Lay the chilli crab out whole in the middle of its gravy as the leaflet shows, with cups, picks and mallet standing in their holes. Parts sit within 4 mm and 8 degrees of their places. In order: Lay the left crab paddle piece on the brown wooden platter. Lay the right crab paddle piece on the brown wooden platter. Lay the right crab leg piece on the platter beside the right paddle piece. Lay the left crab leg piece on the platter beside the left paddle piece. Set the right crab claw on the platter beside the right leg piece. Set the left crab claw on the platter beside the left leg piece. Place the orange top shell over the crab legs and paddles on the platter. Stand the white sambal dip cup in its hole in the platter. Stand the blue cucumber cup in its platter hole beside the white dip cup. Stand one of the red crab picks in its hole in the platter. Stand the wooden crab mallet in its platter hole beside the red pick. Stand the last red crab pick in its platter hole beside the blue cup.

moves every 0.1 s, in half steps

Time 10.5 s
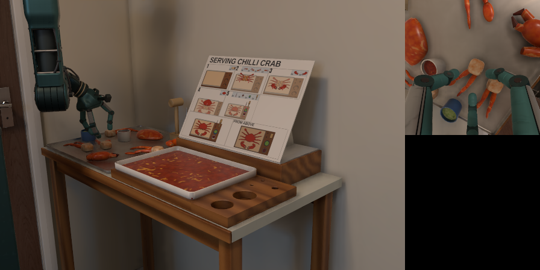C514 R404589632523597512419526447059t500462653i532519652m468519652e393543551

hold
hold
R503518499500502500500
R506536501
R506540501
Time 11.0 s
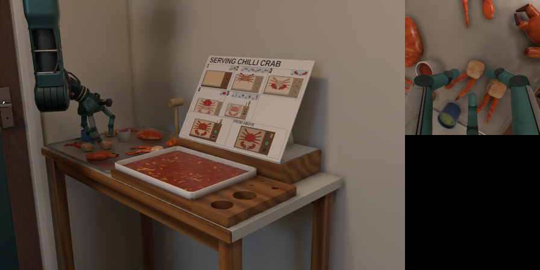C514 R405594632523597512418526448059t500462653i532519652m468519652e393543551

R502536501
R500528500
R500520500
R500510500
R500504500
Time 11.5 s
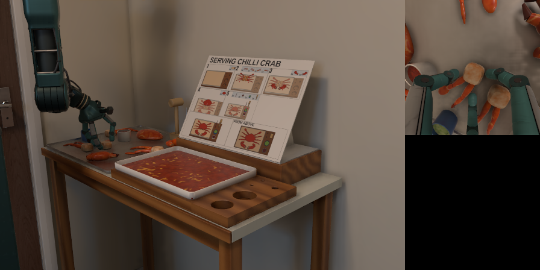C514 R405599632523597512418526448059t500462653i532519652m468519652e393543551

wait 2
Rt500503500i498499500m502499500
Rt500509500i493496500m507496500
Rt500512500i490494500m510494500
Rt500512500i490494500m510494500
Rt500506500i496498500m510494500
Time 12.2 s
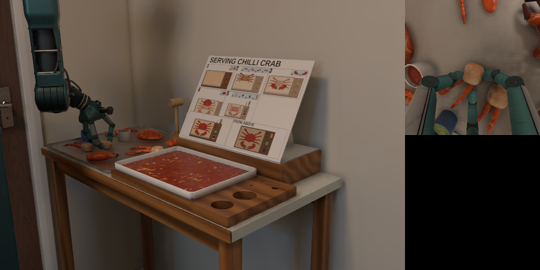C514 R405599632523597512418526448042t500471653i526515653m475514653e393543551

Rt500504498i496498498m502499499
Rt500508496i490494496m507496496
Rt500513494i485491493m512493493
R500500500t500515494i483490493m513492494
Ri484490493m509495496
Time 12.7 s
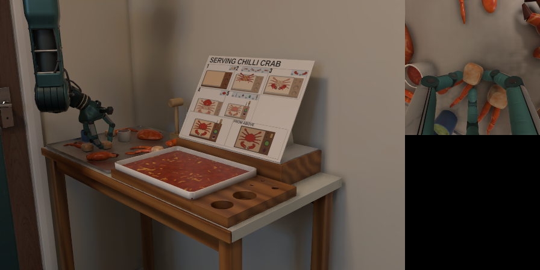C514 R405599632523597512418526448037t500471653i525514652m481511650e393543551

R500498500t500515495i484490493m507496497
R500490500i485490493
R500480500i485489493
R500470500i486489493
R500464500i486489493
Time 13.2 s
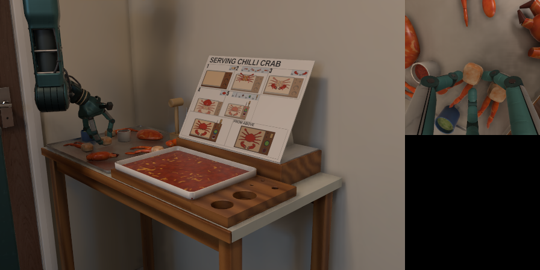C514 R405594632523597512418526448037t500470653i525514652m481511650e393543551

R500466500i486488493m506496497
R499472502i486488493m506496498
R500482500i486488493m506495498
Ri487487493m506495498
Ri487487493m505495497
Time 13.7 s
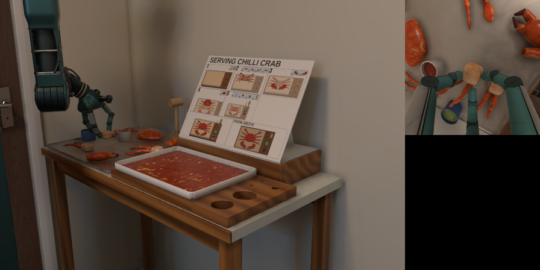C514 R405589632523597512418526448037t500470653i524514652m481511651e393543551

R500500500i487487493m505495497
R500498500500502500500i488486493m505495497
R508494498505512503500i488486493m505495498
R519490495512522507500i488486493m504495498
R528486491518530513500i488486493m504495498
R535482488522536515500i488485493m504495498
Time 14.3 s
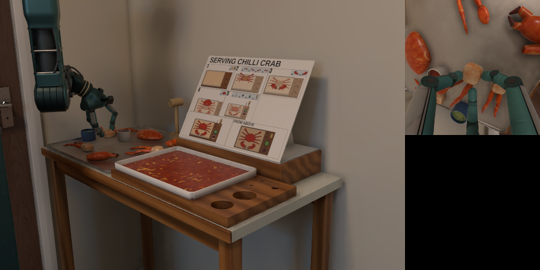C514 R409587631520597517410525463037t500470653i524514652m481511651e393543550

R537480487523540516500i488485493m503496498
R538480485525542517500i488485492m503496498
R538480485525544517500i488485492m503496498
R537480484525544517500t501516494i488485492m502496498
R536478486526544515500t501516494i489485493m502496498
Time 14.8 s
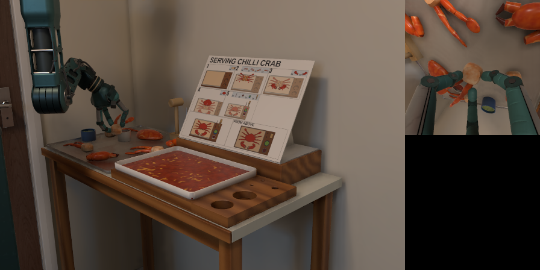C514 R419582627515593533401513507036t500470653i524514652m481511651e394543544

R537480484526544515500t501516494i489485493m502496498
R537480484525542517500t501516494i489485493m502495499
R537480484525542517500t501516494i489485493m502495499
R537480484524544514500t501516494i489485493m501495499
R535480483526544515500t501516494i488485493m501495499
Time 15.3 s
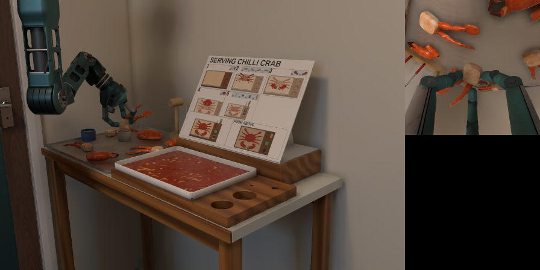C514 R429576623519585549412492547036t500470653i524514652m481511651e393543540

R534480485526544515500t501516494i488485493m501495499
R532482484525542517500t501516494i488486493m501495499
R532484484525542517500t501516494i489486493m501495499
R531484481526544515500t501516494i488486493m501495499
R530482483526544515500t501516494i488486493m500495499
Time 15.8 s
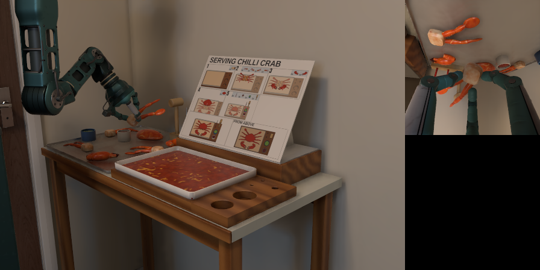C514 R439571619530574560441465573036t500470653i524514652m481511651e391543538

R530482483526542515500t501516494i488486493m500494498
R531484481526542515500t501516494i488486494m500494499
R531486481528542516500t501516494i489486493m500494499
R529486482528544516500t501516494i489486493m500494499
R529486482526544515500t501516494i488486493m500494499
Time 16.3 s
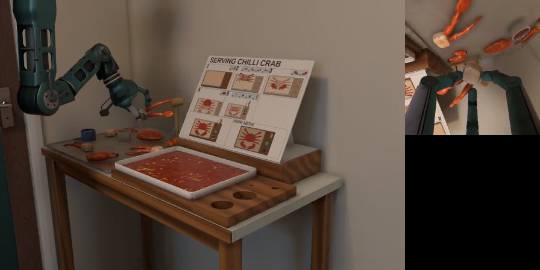C514 R447566614545564563480439577037t500470653i524514652m481511651e389543537

R529486482526542515500t501516494i489486493m500494499
R528488479526542515500t501516494i489486493m500494499
R528490479528544516500t501516494i489486494m500494499
R525488480528544516500t501516494i489486494m500494499
R525490480526542515500t501516494i489486494m500493499
